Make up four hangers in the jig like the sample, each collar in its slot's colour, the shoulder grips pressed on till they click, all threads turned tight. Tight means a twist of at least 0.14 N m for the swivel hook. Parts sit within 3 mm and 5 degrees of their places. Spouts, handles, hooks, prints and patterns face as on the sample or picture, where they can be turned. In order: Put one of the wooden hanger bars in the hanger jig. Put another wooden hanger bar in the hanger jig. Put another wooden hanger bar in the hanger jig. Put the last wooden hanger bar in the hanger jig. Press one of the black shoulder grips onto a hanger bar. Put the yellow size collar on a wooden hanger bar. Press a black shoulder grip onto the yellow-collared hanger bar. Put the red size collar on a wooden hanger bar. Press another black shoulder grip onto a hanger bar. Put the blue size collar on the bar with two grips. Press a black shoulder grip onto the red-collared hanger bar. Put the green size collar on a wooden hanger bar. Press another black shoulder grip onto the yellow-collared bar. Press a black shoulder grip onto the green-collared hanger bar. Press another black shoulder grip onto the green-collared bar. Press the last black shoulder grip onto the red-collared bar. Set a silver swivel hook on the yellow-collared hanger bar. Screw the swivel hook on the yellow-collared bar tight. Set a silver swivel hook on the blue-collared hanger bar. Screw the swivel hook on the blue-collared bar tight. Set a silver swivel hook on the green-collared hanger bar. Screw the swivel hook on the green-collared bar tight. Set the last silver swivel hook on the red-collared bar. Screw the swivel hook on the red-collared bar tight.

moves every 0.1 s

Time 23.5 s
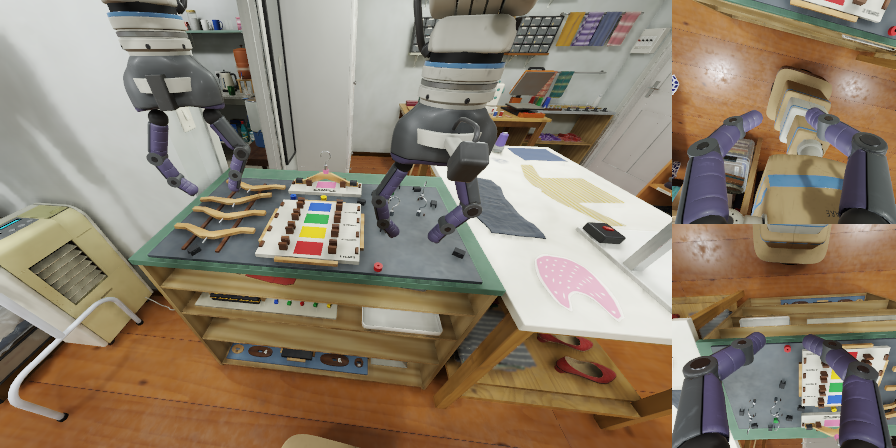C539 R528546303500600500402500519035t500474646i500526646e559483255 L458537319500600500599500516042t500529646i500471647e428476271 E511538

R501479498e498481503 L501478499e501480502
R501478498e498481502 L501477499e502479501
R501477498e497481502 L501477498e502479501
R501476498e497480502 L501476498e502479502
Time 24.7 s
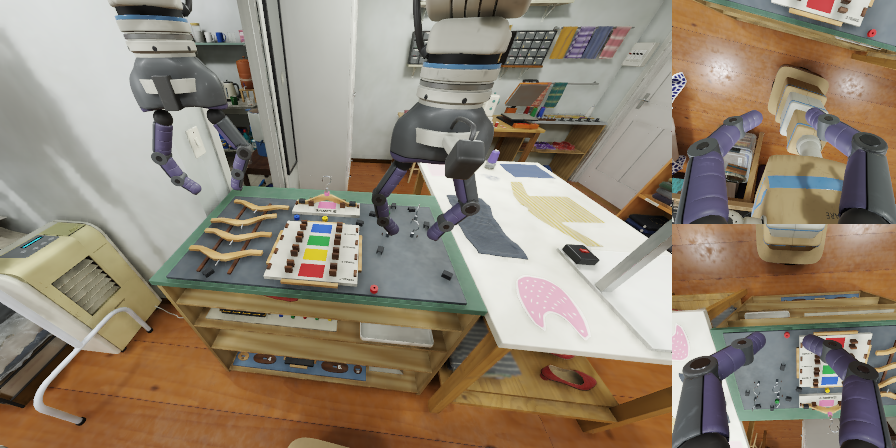C539 R528546304500600500402500519035t500474646i500526646e558485257 L459538320500600500599500516042t500529646i500471647e429476272 E511538

R501480498e501480503 L501479498e500480504
R501485498e505482506 L501484498e496482506
R501490498e504488504 L501490499e497489505
hold
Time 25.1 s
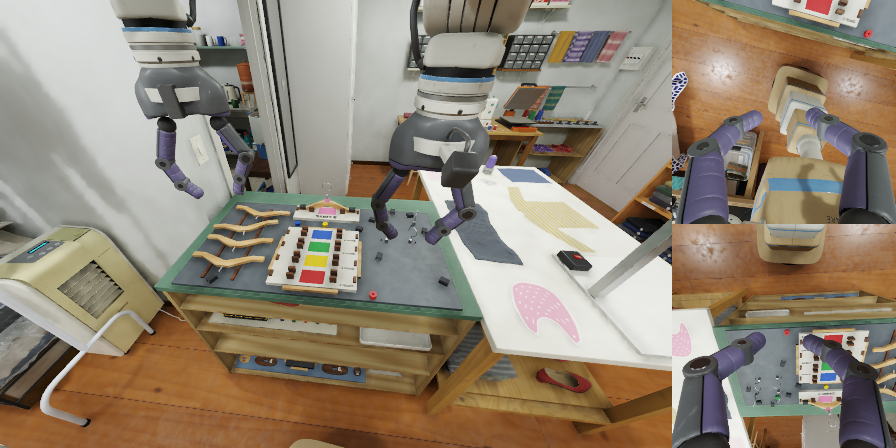C539 R528548304500600500402500519035t500474646i500526646e560484258 L459540320500600500599500516042t500529646i500471647e427476274 E511538

hold
hold
hold
hold
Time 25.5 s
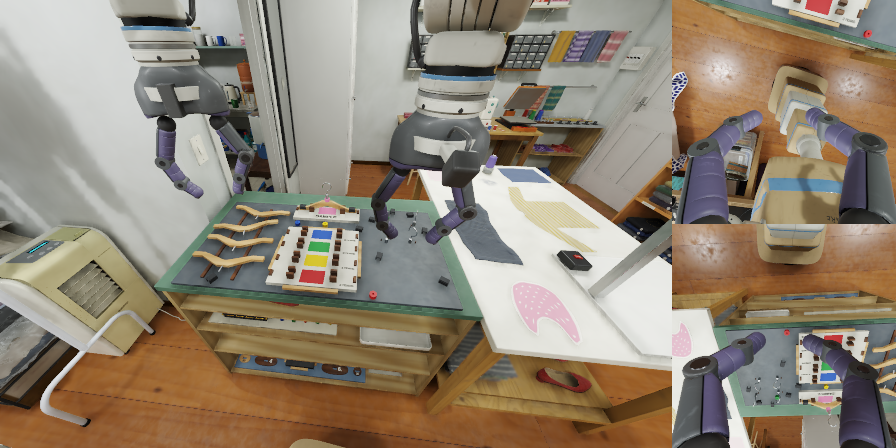C539 R528547304500600500402500519035t500474646i500526646e560484258 L459539320500600500599500516042t500529646i500471647e428476273 E511538

B501501500
B504506501
B510513503
B517522504
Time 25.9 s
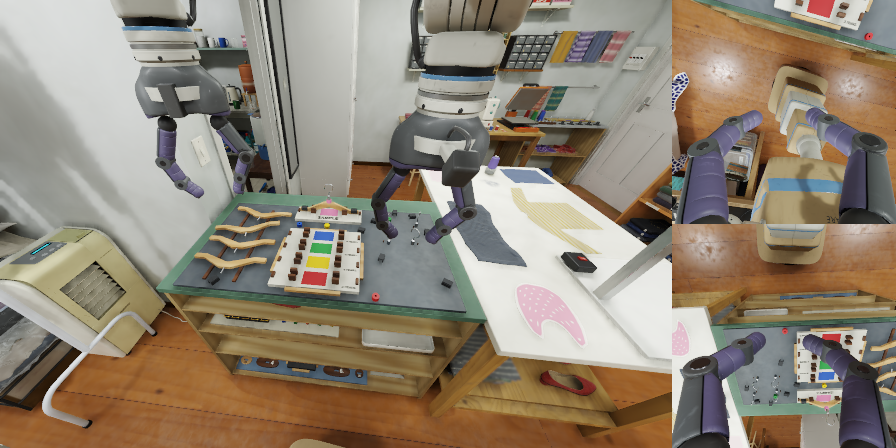C538 R528547304500600500402500519035t500474646i500526646e560484258 L459539321500600500599500516042t500529646i500471647e428476274 E511538

B524531506
B529539507
B534545508
B537549509
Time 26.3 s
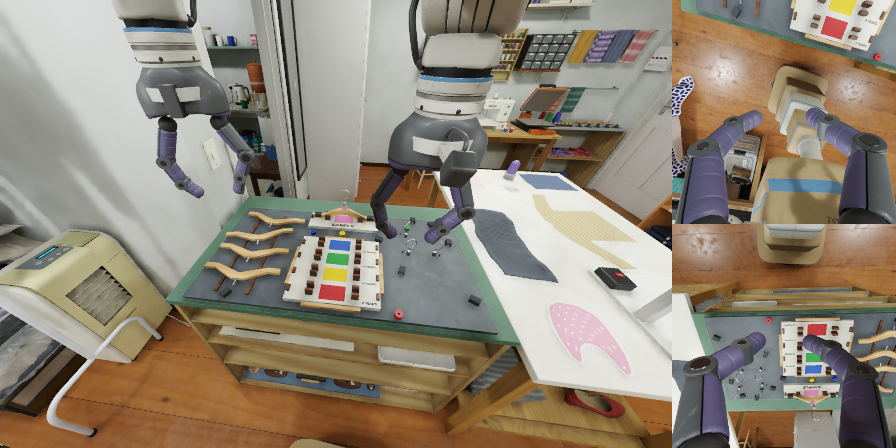C539 R528548304500600500402500519035t500474646i500526646e561484256 L459539321500600500599500516042t500529646i500471647e430476272 E511538

B541554510
R500499498 B542556511
B543556511
B542555510
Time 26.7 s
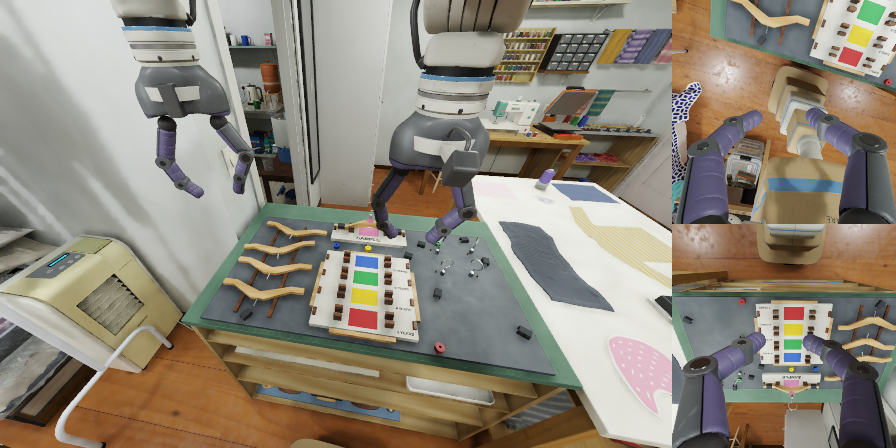C539 R528548304500600500402500519035t500474646i500526646e562484255 L459539320500600500599500516042t500529646i500471647e431476271 E511538

B541554510
B538550509
B534545509
B529539507
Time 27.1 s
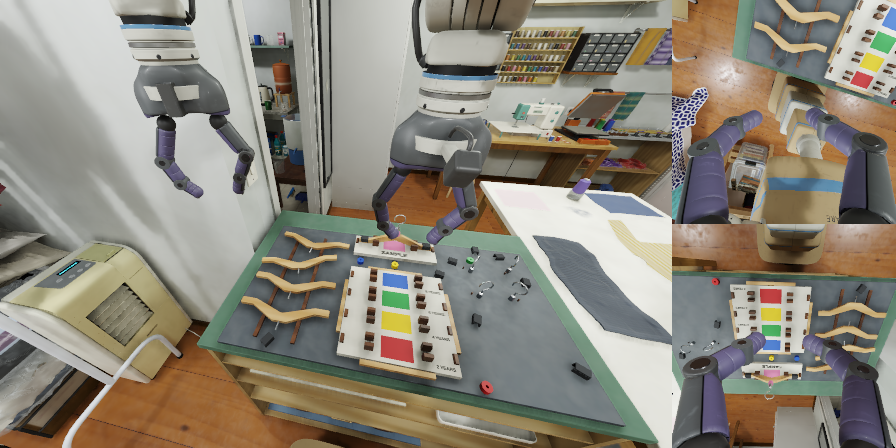C539 R529547304500600500402500519035t500474646i500526646e563484255 L459539320500600500599500516042t500529646i500471647e430476271 E511538

B523530506
B517522504
B511514503
hold
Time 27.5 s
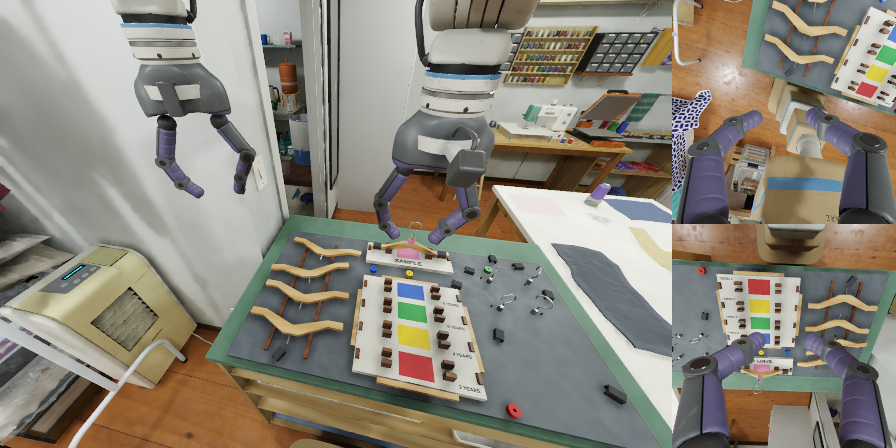C539 R529547303500600500402500519035t500474646i500526646e562484257 L459539320500600500599500516042t500529646i500471647e429475272 E511538

hold
hold
hold
hold
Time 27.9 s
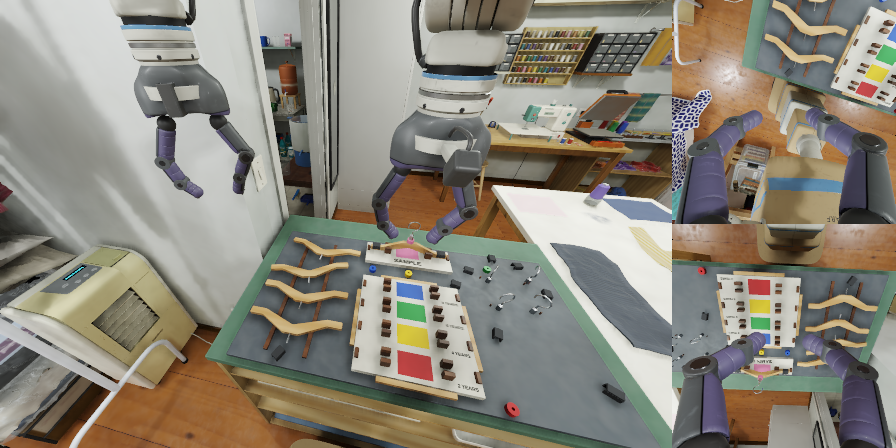C539 R528547304500600500402500519035t500474646i500526646e560484258 L459539320500600500599500516042t500529646i500471647e427476274 E511538

hold
hold
hold
hold
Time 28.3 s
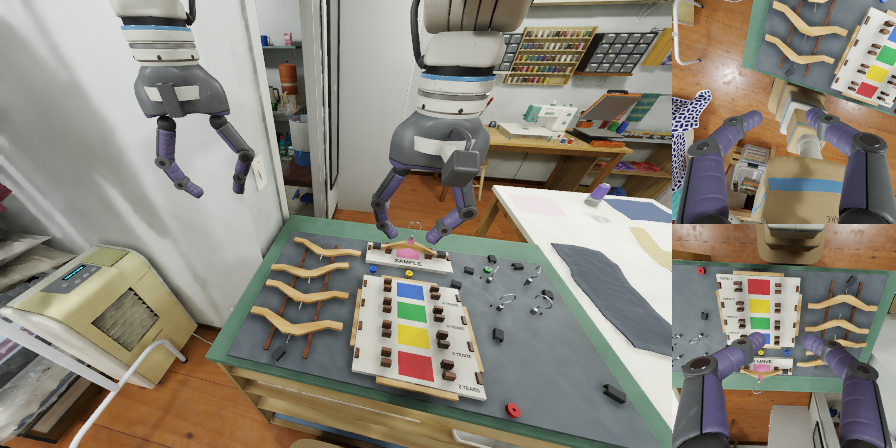C539 R528547304500600500402500519035t500474646i500526646e560484258 L459539320500600500599500516042t500529646i500471647e428476273 E511538

hold
L502509502500499500500
L503522506500497500500e493508513
L505540512500492500500e489516523
